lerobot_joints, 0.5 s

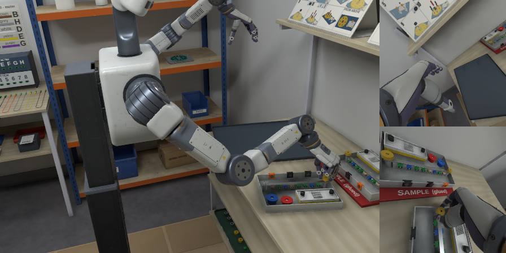R joints 42 9 -31 68 -6 -86 66, 685 -199 54, 0 1 -100, 74 -68 -1, 9, tips 16 30 124, 16 64 125, 7 45 63, -10 43 56, -22 42 51. L joints 96 57 -58 103 75 -98 40, 551 297 464, 0 0 -100, -100 0 0, 96, tips 15 12 123, 21 -106 124, 4 -106 125, -13 -107 122, -28 -104 102. Torso joints 765. Base. Camera -9 -1138 814, 19 88 -44, 97 -23 -6
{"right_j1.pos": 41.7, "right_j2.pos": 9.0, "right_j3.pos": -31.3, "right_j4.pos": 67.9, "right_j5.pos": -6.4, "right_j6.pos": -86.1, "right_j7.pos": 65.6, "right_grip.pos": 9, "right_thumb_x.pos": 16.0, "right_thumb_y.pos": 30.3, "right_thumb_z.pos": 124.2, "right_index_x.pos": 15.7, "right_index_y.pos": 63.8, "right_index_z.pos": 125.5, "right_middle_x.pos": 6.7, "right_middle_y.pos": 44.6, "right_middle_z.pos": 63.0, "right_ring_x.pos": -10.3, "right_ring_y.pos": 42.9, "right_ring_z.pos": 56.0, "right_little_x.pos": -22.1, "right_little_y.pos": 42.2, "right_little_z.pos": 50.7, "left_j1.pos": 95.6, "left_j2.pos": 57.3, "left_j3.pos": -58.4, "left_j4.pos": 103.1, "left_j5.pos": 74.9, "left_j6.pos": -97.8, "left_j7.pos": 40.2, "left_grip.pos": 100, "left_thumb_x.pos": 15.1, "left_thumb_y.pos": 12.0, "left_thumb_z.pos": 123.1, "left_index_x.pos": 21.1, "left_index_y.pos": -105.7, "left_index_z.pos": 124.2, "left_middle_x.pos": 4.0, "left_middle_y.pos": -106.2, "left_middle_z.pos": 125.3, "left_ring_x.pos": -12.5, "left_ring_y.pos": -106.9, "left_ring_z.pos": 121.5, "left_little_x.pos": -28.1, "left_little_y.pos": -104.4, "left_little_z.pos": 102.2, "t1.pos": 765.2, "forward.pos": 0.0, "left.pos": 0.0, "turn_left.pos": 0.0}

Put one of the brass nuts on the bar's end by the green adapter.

{"right_j1.pos": 41.8, "right_j2.pos": 9.0, "right_j3.pos": -31.4, "right_j4.pos": 67.8, "right_j5.pos": -6.4, "right_j6.pos": -86.1, "right_j7.pos": 65.5, "right_grip.pos": 15, "right_thumb_x.pos": 6.6, "right_thumb_y.pos": 27.9, "right_thumb_z.pos": 124.2, "right_index_x.pos": 25.1, "right_index_y.pos": 66.2, "right_index_z.pos": 125.5, "right_middle_x.pos": 6.8, "right_middle_y.pos": 44.5, "right_middle_z.pos": 67.3, "right_ring_x.pos": -10.2, "right_ring_y.pos": 41.9, "right_ring_z.pos": 59.5, "right_little_x.pos": -21.8, "right_little_y.pos": 41.2, "right_little_z.pos": 53.1, "left_j1.pos": 95.5, "left_j2.pos": 57.3, "left_j3.pos": -58.4, "left_j4.pos": 103.1, "left_j5.pos": 74.9, "left_j6.pos": -97.8, "left_j7.pos": 40.2, "left_grip.pos": 100, "left_thumb_x.pos": 15.1, "left_thumb_y.pos": 12.0, "left_thumb_z.pos": 123.1, "left_index_x.pos": 21.1, "left_index_y.pos": -105.7, "left_index_z.pos": 124.2, "left_middle_x.pos": 4.0, "left_middle_y.pos": -106.2, "left_middle_z.pos": 125.3, "left_ring_x.pos": -12.5, "left_ring_y.pos": -106.9, "left_ring_z.pos": 121.5, "left_little_x.pos": -28.1, "left_little_y.pos": -104.4, "left_little_z.pos": 102.2, "t1.pos": 765.2, "forward.pos": 0.0, "left.pos": 0.0, "turn_left.pos": 0.0}
